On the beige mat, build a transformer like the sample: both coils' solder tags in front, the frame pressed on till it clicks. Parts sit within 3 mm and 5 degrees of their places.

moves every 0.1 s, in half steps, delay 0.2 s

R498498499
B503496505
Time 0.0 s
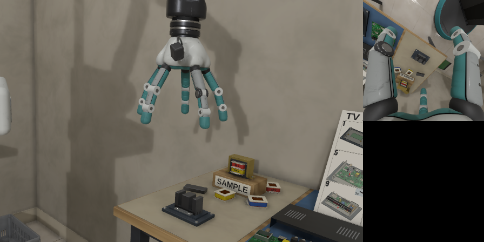C509 R501523410500600500452500587158t500410647i585472647m553573647r447573647l415472647e420401394

B511488518
R502500497 B521476536
B530466551
B537460560
B539458564
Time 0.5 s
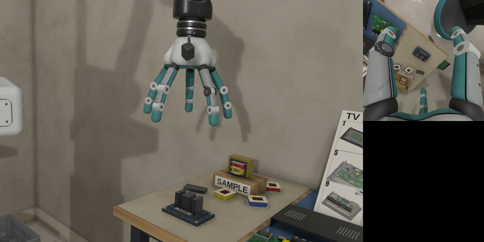C509 R508523417500600500443500582158t500410647i585472647m553573647r447573647l415472647e430401394

B537460562
B532465554
B524474541
B513485524
hold
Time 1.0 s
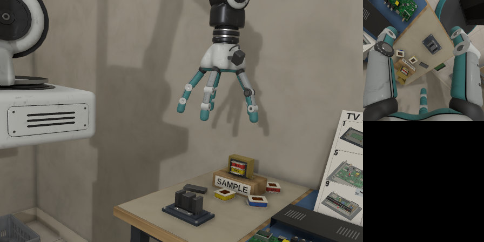C509 R526524436500600500428500569158t500410647i585472647m553573647r447573647l415472647e453401396

hold
hold
hold
hold
hold
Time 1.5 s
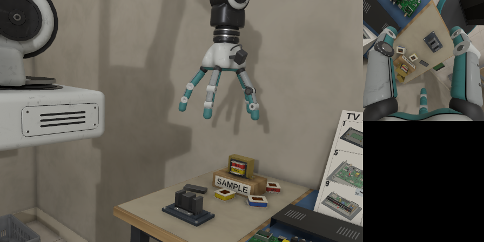C509 R525523437500600500427500568158t500410647i585472647m553573647r447573647l415472647e453401397

hold
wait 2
Ri504499498l496499498
Ri512496494l488496494
Ri513496493l487496493
Ri517494490l483494490
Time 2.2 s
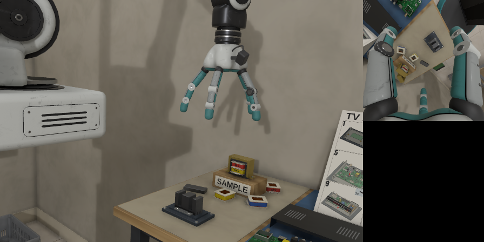C509 R525523437500600500427500568158t500410647i587472646m553573647r447573647l413472646e454401397

Ri513496491l487496491
Ri512496491l488496491
Ri509497492l491497492
hold
R498498499500502500500t500501500i504499497m499499500r501499500l496499497
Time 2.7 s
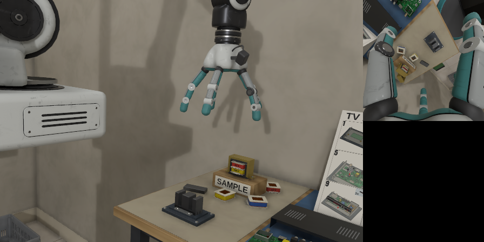C509 R525523437500600500427500568158t500410647i608465633m553573647r447573647l392465633e454401397

R499496502500522500500t500505500m497496500r503496500
R500494507501548498500t500508500m495494500r505494500
R500500514501566498500t500510500m494492500r506492500
R501510520500574500500t500510500m494492500r506492500
R500520522502576501500t500508500m494491500r506491500
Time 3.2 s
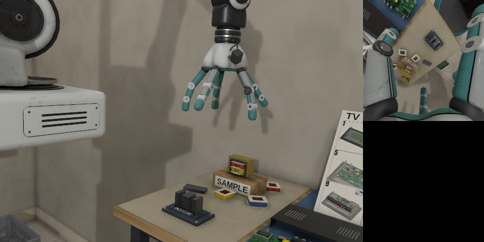C509 R525523438501600500445500583151t500416647i613463629m549568647r451568647l387463629e454401397

R500524522502578501500t500506500m494491500r506491500
R500526522500578500500t500505500m494491500r506491500
R500526524500578500500t500506500m494491500r506491500
R501528527500576500500t500507500m494491500r506491500
R501532530500576500500t500508500m493491500r507491500
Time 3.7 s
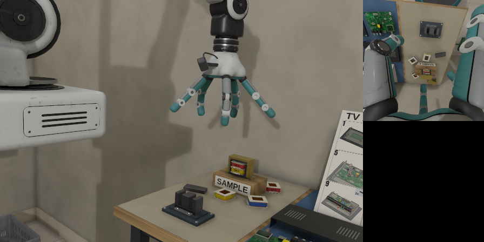C509 R525529445500600500513500599122t500428647i613463629m540555647r460555647l387463629e459403402

R499548543500572500500t500508500m493491500r507491500
R499564558501562498500t500508500m493491500r507491500
R500584560501540498500t500508500m493491500r507491500
R501598554t500508500m493490500r507490500
R501610537t500509500m497495500r503495500
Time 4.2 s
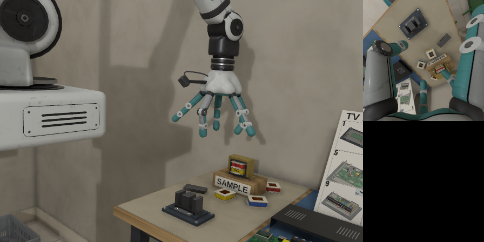C509 R526542457500600499570500572093t500440647i613463629m530542647r470542647l387463629e469411414

R500614522t500510500m497495500r503495500
R499602509t500510500
R500584500t500501499m499499499r501499499
R499550497t500508498i499500501m495494498r505494498l501500501
Rt500502500i500500499m499500500r501500500l500500499
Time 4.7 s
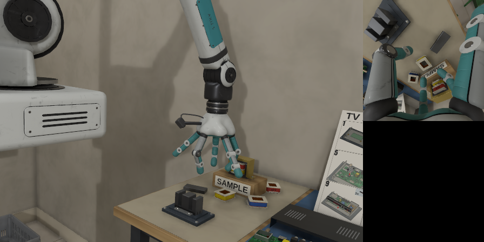C509 R526571465500600499572501570070t500454647i613463629m525534647r475534647l387463629e482426428

Rt500504500
Rt500502500i500500499m500499500r500499500l500500499
Rt500502500i503499497m501501500r499501500l497499497
hold
Ri504499496l496499496
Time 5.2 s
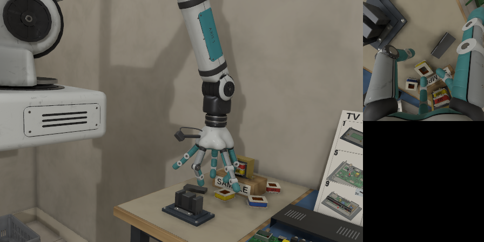C509 R526575465500600500572500570064t500458646i609465632m523532646r477532646l391465633e483428428

Ri504499496l496499496
hold
R499498497i502499498l498499498
Ri502499498l498499498
Ri503499497l497499497
R499512497i503499497l497499497
R499540497
R500552500
R498540499
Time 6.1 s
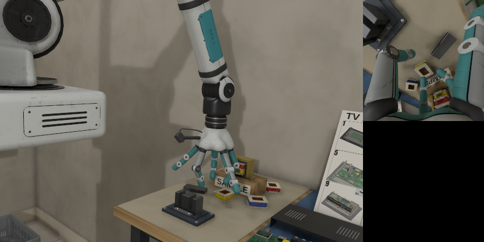C509 R526579465500600500572500570065t500459646i611464631m524533646r476533646l389464631e485430430

R497520493
R494506484
R491500477
R491500474
R491500474
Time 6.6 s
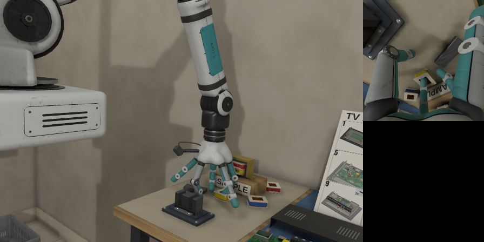C509 R525585463500600500572500570066t500459646i611464631m524533646r477534646l389464631e487433431

R490498476r498499500
R490498476r498498500
R491500474
R494496481
R498488492r499498500
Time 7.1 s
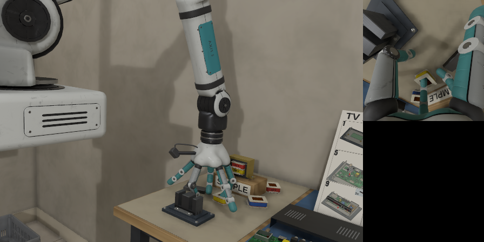C509 R523585457501600500571500570066t500459646i611464630m524533646r476534647l389464631e487431428

R502478501r499498500
R502466501r500499500
R511460502
R532462507502496501500r501501500
R547472513502494501500
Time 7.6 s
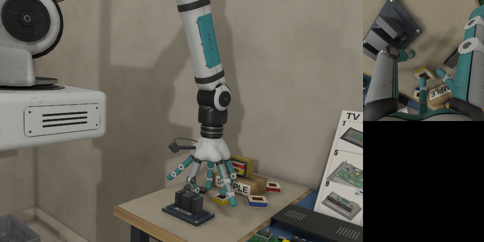C509 R523579456501600500572500570066t500459646i612464630m524533646r475532647l388464630e484427426

R549486514500494500500
R536496508500494500500
R518498502
hold
hold
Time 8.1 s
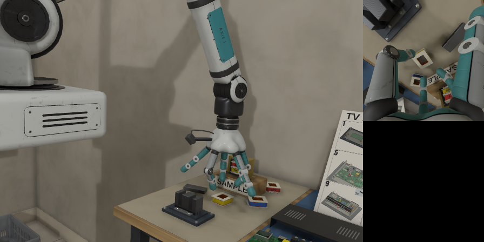C509 R533575459500600500568500573066t500459646i612464630m524533646r476533647l388464630e487428425

hold
hold
R502528497500502500500
R503556495
R503552495500502500500
R502528497
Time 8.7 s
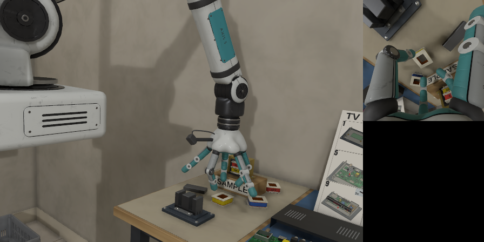C509 R533579459500600500569500573066t500459646i612464630m524533646r476533647l388464630e490433427

R499510497
hold
hold
Rt500501500i501500499m499499500r501499500l499500499
Rt500505500m497496500r503496500
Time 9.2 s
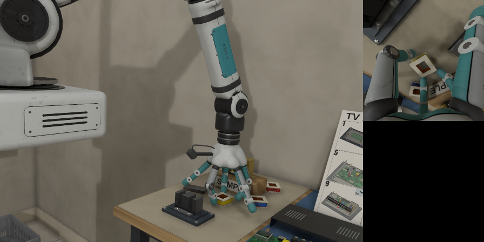C509 R534585459500600500569500572066t500459646i612464630m524533646r476533647l389464630e491435428

Rt500508500m495493500r505493500
Rt500510500i502499498m494491500r506491500l498499498
Rt500511500m501500500r507490500
Rt500501500m499499500r504495500
Rt500505498i500500499m497495498r502497498l499500499
Rt500509495i497501503m493490496r504493495l503501503
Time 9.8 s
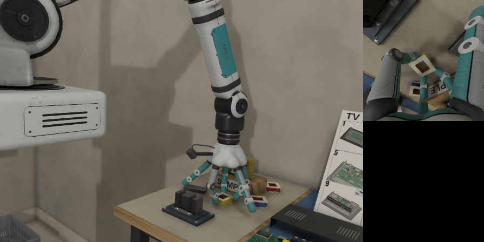C509 R534585459500600500569500572052t500467648i612464630m521529647r481527648l388464630e491435427

R498500499t500514494i494502505m492488495r506490494l506502506
Ri493502505m493490495l508502506
Rt500514495i493502505m494489496r506490496l507502506
Ri494502505l506502505
Ri494502504l506502504
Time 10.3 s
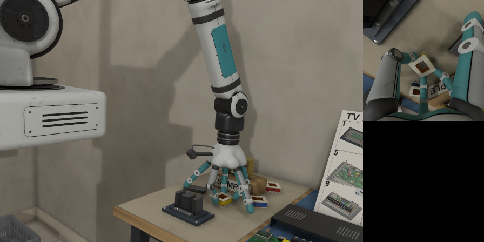C509 R534585459500600500569500572049t500467646i604466637m519527646r482526646l396466637e491435428

R499492497500502500500t500514494i494502504l504502503
R493464493500516500500
R486436488500534500500i496501502r505489496
R478436480500556500500i496501502m495489496l497499498
R472454474500572500500
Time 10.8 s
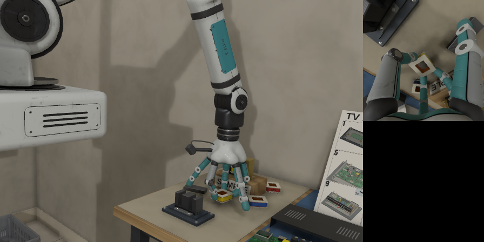C509 R533579458500600500577500563049t500467646i597469642m519527646r482527646l403469642e488430425

R470470472500580500500i496502502
R470478472499582502500
R470480472499580502500i496501502r504489496
R470480472500580500500
R470482472500580500500
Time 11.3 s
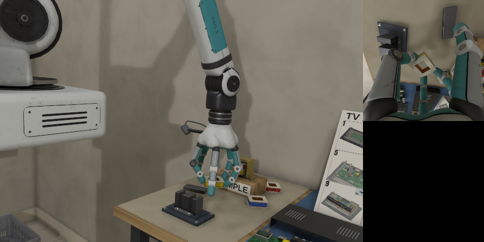C509 R525570451500600500600500497049t500467646i591471644m519527646r482526646l402468641e481421420

R470482472500580500500
R470482472500580500500
R470480472500580500500
R470480472500582500500i499501500m496488496
R470482472500582500500
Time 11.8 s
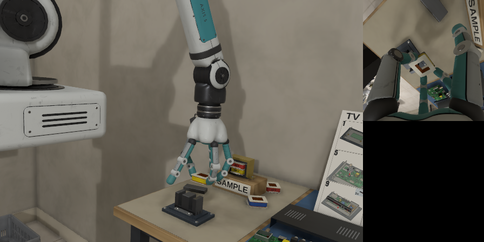C509 R517566444500600500571500429049t500467646i590470645m519527646r481526646l402468641e475414415

R474488475499580502500
R477494477499580502500
R479502481500580500500
R482508483500580500500
R487518486500580500500
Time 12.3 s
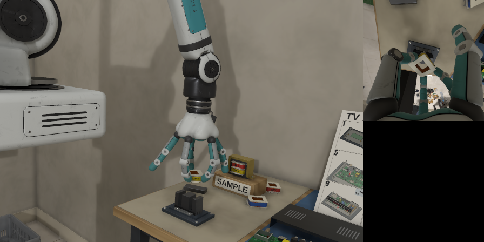C509 R510564438500600500503500400049t500467646i588471645m519527647r482526646l402468641e471411411

R493526493500578500500
R496528495500570500500
R499524497500556500500
R499514497501532498500
Rm497488496r503489496
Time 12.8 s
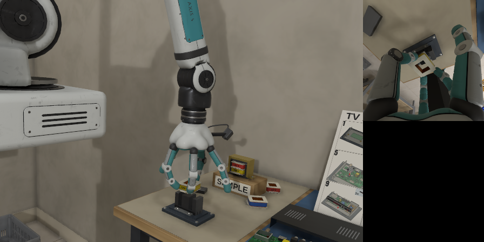C509 R509570436499600500440500420049t500467646i588471645m519527647r482526646l402468641e475414414

hold
hold
R500500500498500499500
R500504500
R500508500
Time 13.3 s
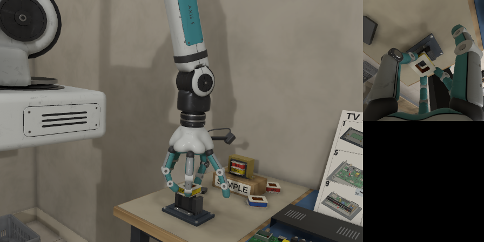C509 R509571436500600500437500423049t500467646i588471645m520526647r482526646l402468641e476414414

R500512500
R499518497
R499524497
R499528497
R498526499
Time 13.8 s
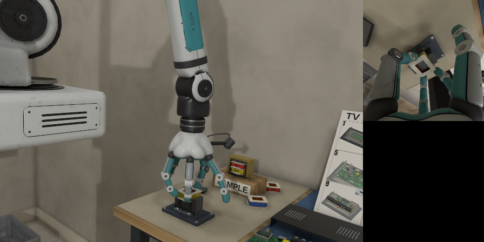C509 R509576436500600499437500423049t500467646i588471645m519526646r481526646l402468641e479417416

R499518497
R499512497500500500500
hold
hold
hold
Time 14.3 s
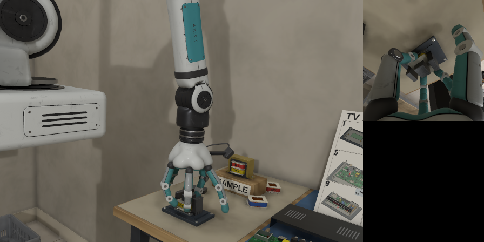C509 R509581436500600499437500423049t500467646i588471645m519526646r481526646l402468641e482421419

Rt500507497m498494498r501494498l499500500
R500500500t500501500m500499500r500499500
Rt500499500m500501500r500501500
Rm501501500r499501500
R499498497t500499500r499501500l501500501
Ri502499499m502501500r499501500l500500501
Rt500498500m502501500r498501500
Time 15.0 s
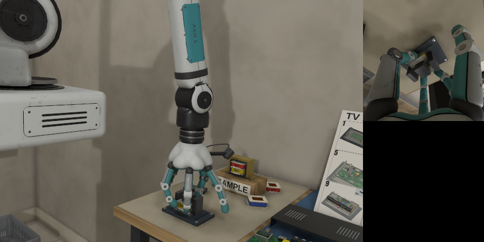C509 R509581437500600499437500423053t500465647i588471645m520528647r481528647l401468641e482421419

Rl499500500
R498478499t500504500i523492484m497496500r502497500l485495488
R498438499502500501500t500509500m495493500r505493500
R503402499502498501500t500512500m493491500r507491500
R504386501500496500500t500512500i508498494m493490500r507490500
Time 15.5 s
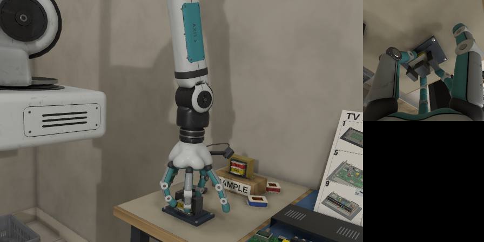C509 R509577437500600499437500423053t500465647i600467639m520528647r480527647l396467637e478417416

R521386512500484500500t500509500m495493500r505494500
R543398529499468502500t500506498i499501501m496495498r503495498l501500501
R569432545499450502500t500502500i499500500m499499500r501499500l500499500
R587476557500436500500t500501499m499499499r501499499
R598510565500428500500t500505498i499500501m497496498r503496498l501500501
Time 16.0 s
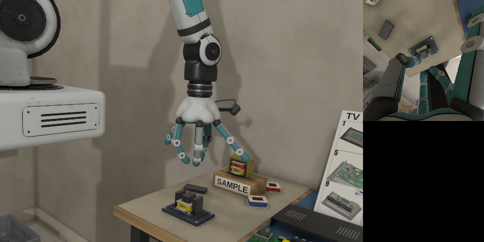C509 R515549441500600500451500413025t500480646i612464630m512517646r488517646l387464630e465406407

R600526566500426500500t500501500i501500499m499499500r500499500l500500499
R598530565500426500500i501500500
R598528565503426499500t500503499i498501502m498497499r502497499l501501501
R598528565503426499500t500500501i501500500m500500501r500501501l498500498
R597528564501426498500t500501499m499499499r501499499
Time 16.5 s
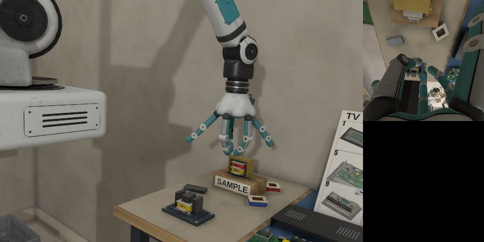C509 R541553459499600499516499401022t500481646i613463629m511516646r488515646l390464632e483421419

R597528564501426498500t500505498i497501503m497496498r503497498l499499499
R594528565501426498500t500499501i500500499m500501501r500500501l496499496
R588532558501428498500
R579538552502432497500i502499498
R567546544504434498500l498499498
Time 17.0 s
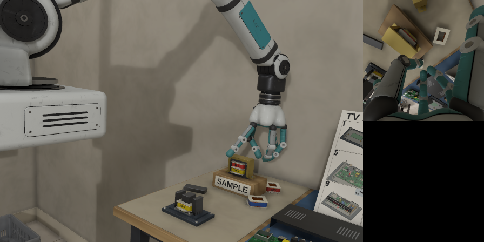C509 R567561477499600499575500434016t500484645i611464631m509513646r490513645l391464632e498446429

R548554533503438499500
R528556519501448498500
R512534508501470498500l496499496
hold
hold
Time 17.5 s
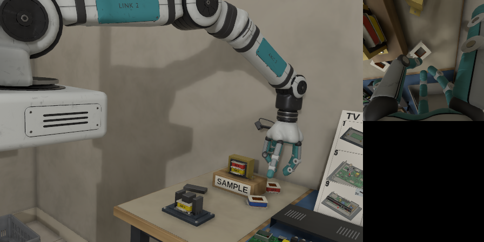C509 R581575486499600499599501483020t500482647i613463629m510515647r489515647l391465633e504470434

Rl498499498
R498504499
R496530499501494498500
R493552500501490498500l496499496
R494546498500492500500
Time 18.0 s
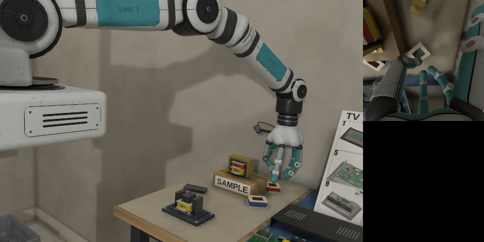C509 R581576486500600500599500485020t500482647i613463629m510515647r489515647l391465633e505471434

R498526499
R499510497
hold
R498496499
R498496499t500503500m499498500r501498500
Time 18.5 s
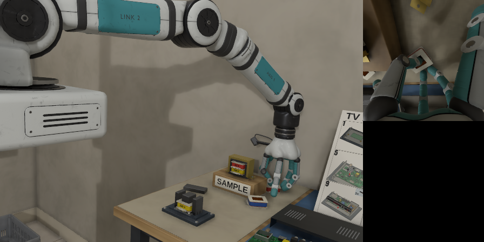C509 R580585486500600500599500489020t500482647i613463629m510515647r489515647l390465632e505476434

Rt500505500m497495500r503496500
Rt500506500r503496500
Rt500506500m497495500r503495500
Rt500501499m496495499r504495499
Rt500499499m499499499r502497499
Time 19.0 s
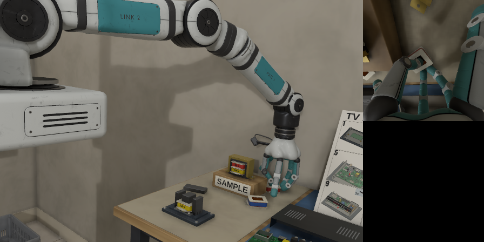C509 R580585486500600500599500489012t500486647i613463629m508511647r492512647l390465632e505476434

Rt500507497i499501501m497495497r503496497l498499498
Rt500513494i496501504m495493495r505494495l501500500
Rt500516492i494502505m493490493r506492494l504501503
Ri494502505r506491494l506502504
Ri494502505m493489492r506490493l504501503
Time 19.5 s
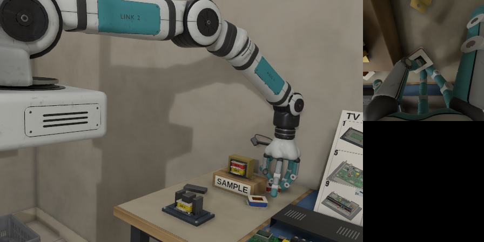C509 R580585486500600500599500489008t500488647i611464631m507510647r493510647l392465634e505476434

Ri494502505l502501501
Ri494502505
Ri494502504l499500499
hold
hold
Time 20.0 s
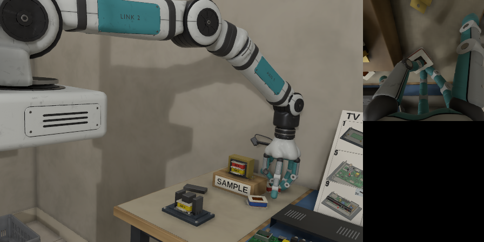C509 R580585486500600500599500489007t500489647i602467638m506509646r493510646l403469642e505476434

R497496498i495501503m494489493
Ri494502503l496498497
hold
R498498499
Ri496501502r506491494
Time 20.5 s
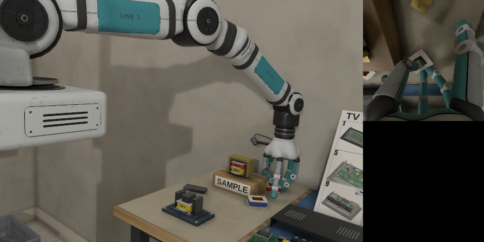C509 R580585486500600500599500489007t500489647i593470643m507509646r493510646l404469643e505476434

R501474498
R505434496
R506400487500502500500
R501384477500504500500
R485402458500508500500
R467438436500512500500
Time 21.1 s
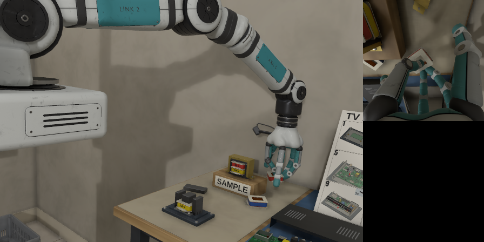C509 R581570485500600500599500488007t500489647i590471645m507509646r493510646l404469643e503462432

R452468421499516502500
R440482410499520502500
R428492404500524500500
R414498407500526500500
R404502414499526502500
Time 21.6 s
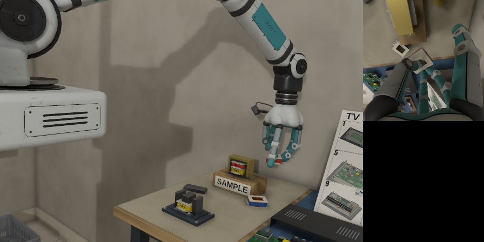C509 R570558466501600500597500474007t500489647i590471645m507509646r493510646l404469643e496435421

R394508425499526502500
R387510435499526502500
R384512442499524502500m495488493
R384514447499524502500
R383516448499524502500
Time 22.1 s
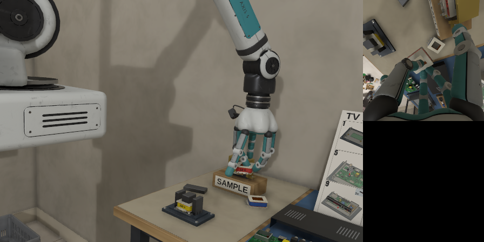C509 R543560445501600500588499452007t500489647i590471645m507509646r494510646l404469643e483418412

R390520451499524502500
R417536462499518502500
R447550475499512502500
R475536487
R492512494r504491495
